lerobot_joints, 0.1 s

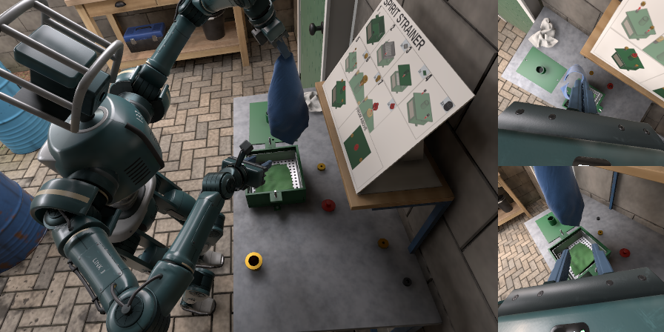R joints 94 41 -94 119 -106 31 19, 444 35 273, 32 78 -54, 93 -36 3, 41. L joints 134 44 -103 88 97 -101 -112, 508 282 465, 37 21 -90, 49 -87 0, 2. Torso joints 405. Base. Camera 571 -500 928, -19 61 -77, 98 13 -13
{"right_j1.pos": 94.3, "right_j2.pos": 40.9, "right_j3.pos": -94.1, "right_j4.pos": 119.4, "right_j5.pos": -105.6, "right_j6.pos": 31.4, "right_j7.pos": 19.0, "right_grip.pos": 37, "left_j1.pos": 134.3, "left_j2.pos": 43.5, "left_j3.pos": -102.8, "left_j4.pos": 87.6, "left_j5.pos": 96.6, "left_j6.pos": -101.2, "left_j7.pos": -111.7, "left_grip.pos": 2, "t1.pos": 405.4, "forward.pos": 0.0, "left.pos": 0.0, "turn_left.pos": 0.0}

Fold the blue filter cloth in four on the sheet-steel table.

{"right_j1.pos": 92.7, "right_j2.pos": 42.5, "right_j3.pos": -93.3, "right_j4.pos": 120.2, "right_j5.pos": -107.2, "right_j6.pos": 28.9, "right_j7.pos": 20.0, "right_grip.pos": 37, "left_j1.pos": 135.7, "left_j2.pos": 38.3, "left_j3.pos": -101.6, "left_j4.pos": 85.2, "left_j5.pos": 98.8, "left_j6.pos": -104.4, "left_j7.pos": -106.0, "left_grip.pos": 0, "t1.pos": 405.8, "forward.pos": 0.0, "left.pos": 0.0, "turn_left.pos": 0.0}
